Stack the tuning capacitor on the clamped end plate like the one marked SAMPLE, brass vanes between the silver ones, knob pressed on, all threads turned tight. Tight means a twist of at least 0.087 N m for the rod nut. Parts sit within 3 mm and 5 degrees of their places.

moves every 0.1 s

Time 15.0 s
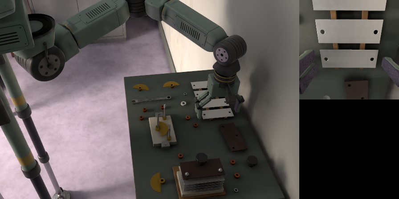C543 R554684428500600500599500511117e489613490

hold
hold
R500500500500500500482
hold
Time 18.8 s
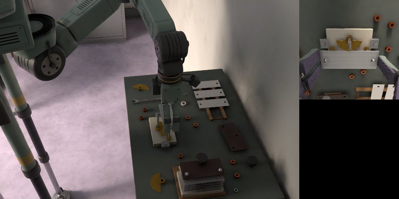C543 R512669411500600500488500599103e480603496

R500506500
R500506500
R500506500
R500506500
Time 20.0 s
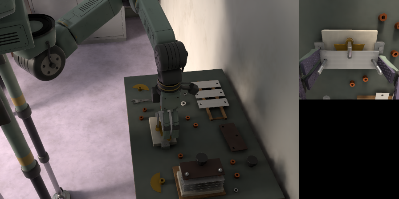C543 R512677411500600500489500599103e481606496

R500506500
R500506500
R500506500
R500506500
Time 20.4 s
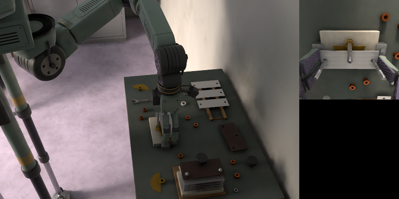C543 R512679411500600500488500599103e482607496

R500505500
hold
hold
hold
R500500500500500500510
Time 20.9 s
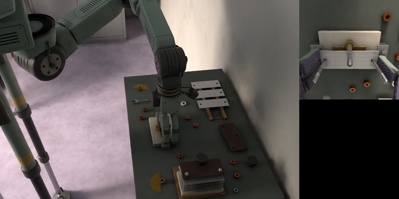C543 R512680411500600500488500599103e482608496

R500500500500500500509
hold
hold
hold
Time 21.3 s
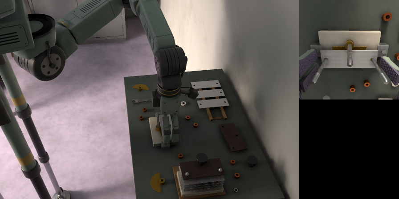C543 R512680411500600500488500599112e482608496

hold
R500486500
R500471499
R501454497
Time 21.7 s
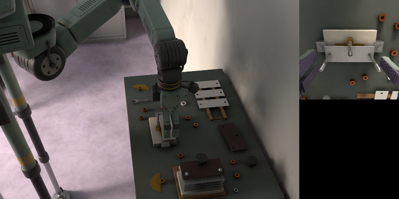C543 R512673411500600500488500599112e481605496

R503446492500499500460e500485492
R509451476500500500460e514490478
R515464458500500501460
R518490448500500501460
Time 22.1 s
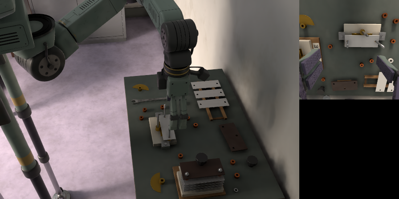C543 R516655399500600500488500599098e485599488

R517512449500500500460
R511532465500500499460
R506543481500500499460
R502540495500500499460
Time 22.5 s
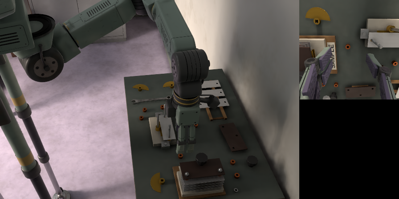C543 R520668387500600500488500599062e495602474

R500530499499500500460
R500516500499500500467
R500506500
hold
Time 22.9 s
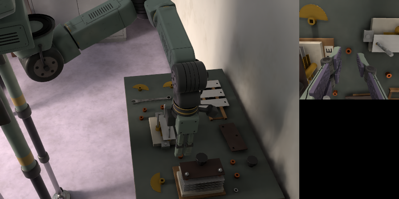C543 R520674387500600500488500599026e496606474

hold
hold
R500510500
R501519499
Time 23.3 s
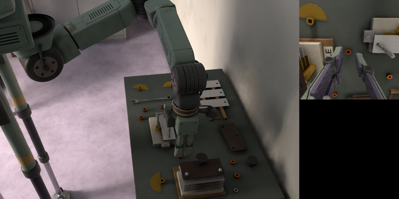C543 R520676387500600500488500599025e497606474

R501522498
R500517499500500500484
R500511500
hold
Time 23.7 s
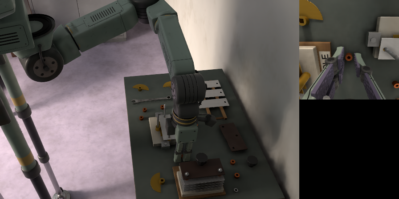C543 R521683387500600500488500599016e498610474

hold
hold
hold
hold
hold
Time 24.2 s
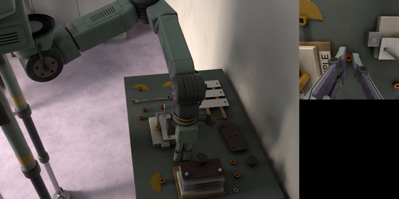C543 R521683387500600500488500599011e498610474

R500486500e499496499
R499470501e496489501
R497452505e491479505
R493446512e486476511
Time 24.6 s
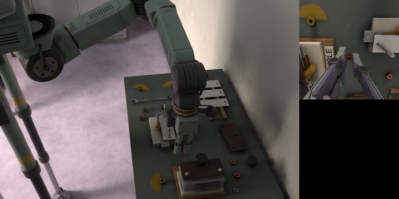C543 R520672387500600500488500599011e496605475

R487455525
R481471536
R483493533
R489506521
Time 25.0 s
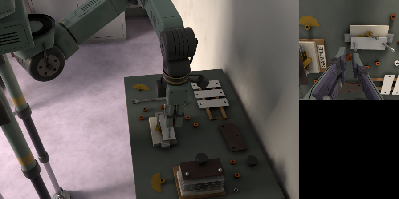C543 R514659399501600499488501599011e487600486

R495510510
R499506503
hold
R500501500
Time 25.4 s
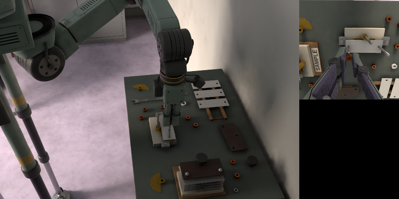C543 R513661401500600500488500599011e486601488

hold
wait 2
R500501500
R500502500
R500504500
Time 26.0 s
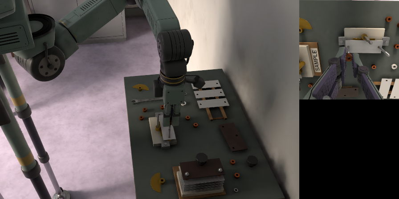C543 R513662401500600500488500599011e486601488

R500505500
R500506500
R500506500
R500506500
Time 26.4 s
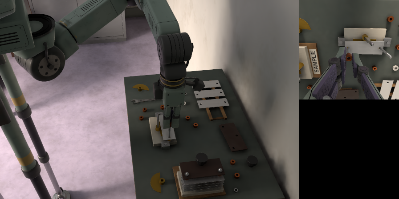C543 R513664401500600500488500599011e486602488

R500506499
R500506499
R500506500
R500506501
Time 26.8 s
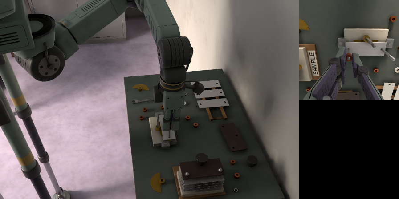C543 R513667401500600500488500599011e487603488

R500506500
R500506500
R499506500
R500506500
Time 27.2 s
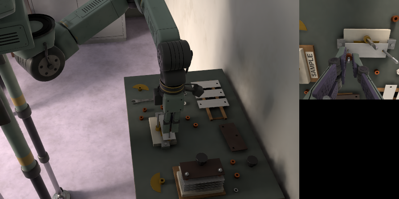C543 R513669401500600500488500599011e487604488

R500506500
R500506500
R500506500
R500506500
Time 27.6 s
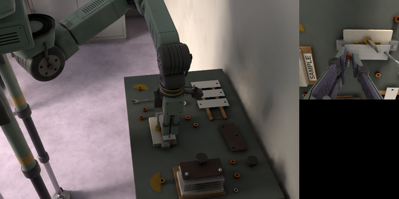C543 R513672401500600500488500599011e487605488

R500506500
R500506500
R500506500
R500506500
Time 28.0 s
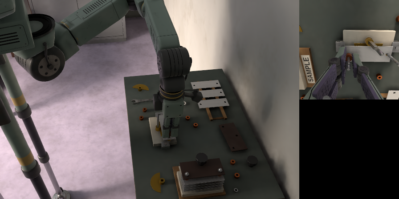C543 R513674401500600500488500599011e488606488

R500506500
R500506500
R500505500
hold
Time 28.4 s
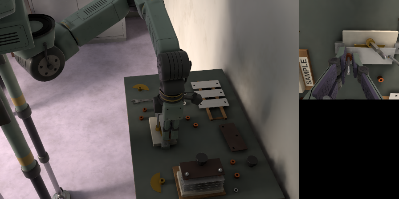C543 R513676401500600500488500599011e488607488

hold
hold
R500500500500500500510
hold
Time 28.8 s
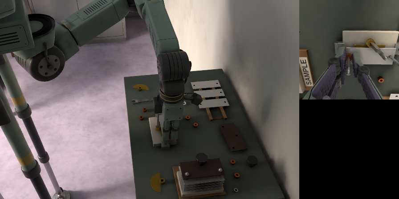C543 R513677401500600500488500599015e488607488

hold
hold
hold
hold
R500487500
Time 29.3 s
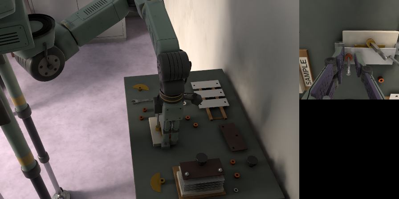C543 R513677401500600500488500599021e488607488

R500473500
R500457502e493484501
R500451507e489482504
R498456523e480486516
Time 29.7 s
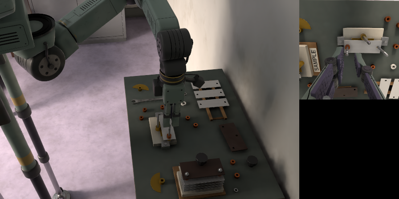C543 R513659403500600499488501599021e485601489

R497470540501500500504e472494529
R496489554
R496504558
R495516559
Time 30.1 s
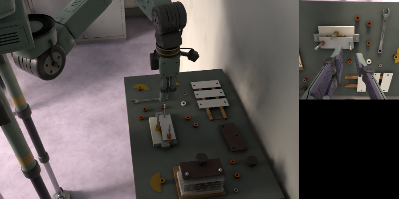C543 R511656425500600500488500599025e472602503

R496523552
R497533537
R498538521
R499535509
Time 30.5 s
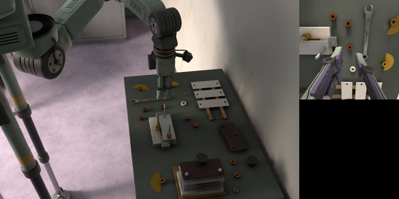C543 R509669438500600500488500599025e460610513

R500525503e500515505
R500513500
hold
hold
hold
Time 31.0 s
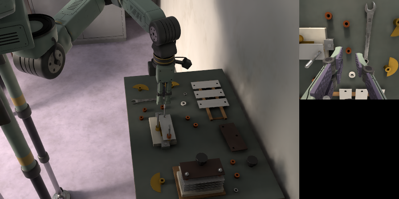C543 R509674438500600500488500599025e461614514

R500510500
R500519499
R500522499
R500517499500500500484
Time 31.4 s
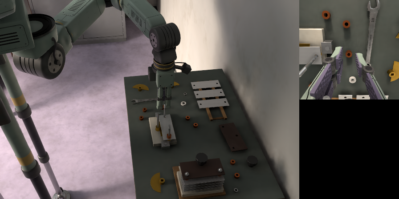C543 R509680438500600500488500599025e462616514

R500511499
hold
R500501500
hold
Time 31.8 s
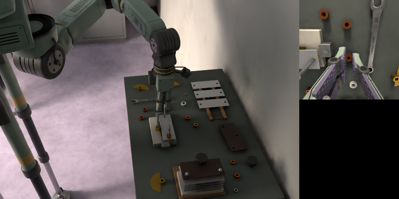C543 R509682438500600500488500599011e462618514

hold
hold
hold
hold
R500486500
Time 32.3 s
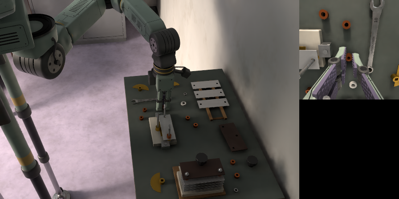C543 R509683438500600500488500599011e462618515

R500471499
R500453495
R500447488
R501454474500500500500
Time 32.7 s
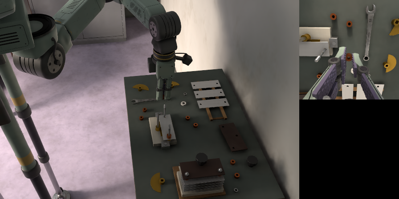C543 R509666436500600500488500599011e462609513

R502470463
R502492467
R501505478
R500509490
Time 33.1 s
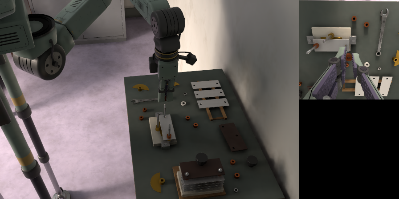C543 R510660423500600501488499599011e471604504

R500505497
hold
hold
hold
R500502499
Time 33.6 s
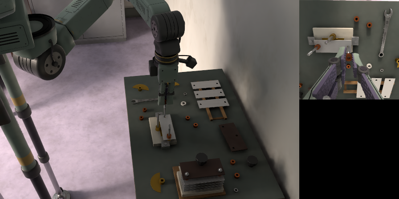C543 R510661423500600500488500599011e471604504

R500503499
R500504500
R500505500
R500506500
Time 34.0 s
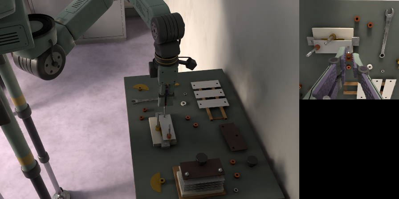C543 R510663423500600500488500599011e472605504

R500506500
R500506500
R499506500
R499506500
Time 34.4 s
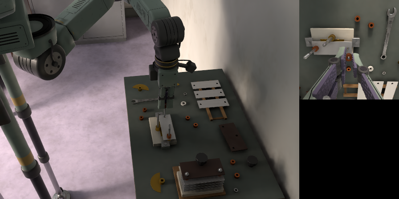C543 R510665422500600500488500599011e472606504

R500506500
R500507500e501508503
R500507500
R500506500
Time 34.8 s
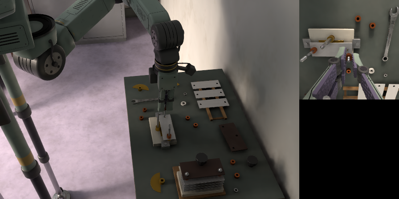C543 R510668423500600500488500599011e472608505

R500505500
R500506500
R500506500
R500506500
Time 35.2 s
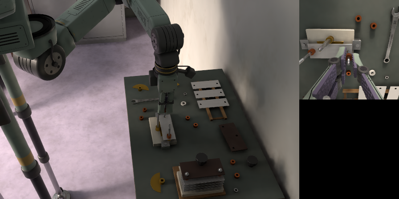C543 R510670423500600500488500599011e473609505

R500506500
R500506500
R500506500
R500506500
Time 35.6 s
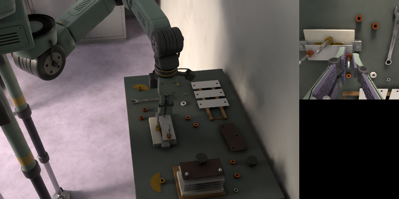C543 R510673423500600500488500599011e473610505

R500506500
R500506500
R500506500
R500506500
